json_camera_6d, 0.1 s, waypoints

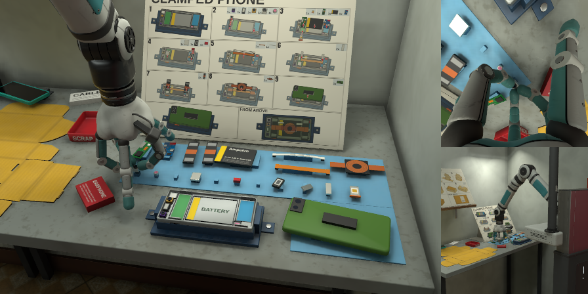R -162 40 775, 6 82 56, -97 -8 23, 10, tips 0 -13 132, 103 -33 137, 8 11 133, -8 11 133, -104 -34 136. Base. Camera 485, -4 -82 -57
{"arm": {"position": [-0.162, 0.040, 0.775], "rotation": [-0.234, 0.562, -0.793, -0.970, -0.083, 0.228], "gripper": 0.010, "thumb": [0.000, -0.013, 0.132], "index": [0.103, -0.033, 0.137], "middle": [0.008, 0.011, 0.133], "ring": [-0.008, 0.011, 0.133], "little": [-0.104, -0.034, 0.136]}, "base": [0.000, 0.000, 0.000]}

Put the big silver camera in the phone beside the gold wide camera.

{"arm": {"position": [-0.156, 0.023, 0.753], "rotation": [-0.234, 0.562, -0.793, -0.970, -0.083, 0.228], "gripper": 0.000, "thumb": [0.000, -0.011, 0.131], "index": [0.108, -0.035, 0.133], "middle": [0.007, 0.009, 0.131], "ring": [-0.006, 0.009, 0.131], "little": [-0.104, -0.034, 0.136]}, "base": [0.001, 0.001, 0.000]}
